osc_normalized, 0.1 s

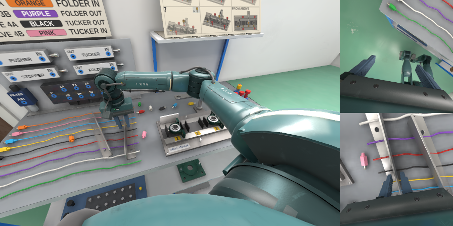R 502 -95 31, 0 0 -100, 31 95 0, 22. L 316 325 188, 0 0 -100, 0 -100 0, 110. Base. Head -35 41. Camera 98 -49 413, 61 -44 -66, -58 -81 0

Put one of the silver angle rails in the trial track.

[-0.001, 0.003, 0.002, 0.000, 0.000, 0.000, 1.00, 0.000, 0.000, 0.000, 0.000, 0.000, 0.000, -1.00, 0.000, 0.000, 0.000, 0.000, 0.000]
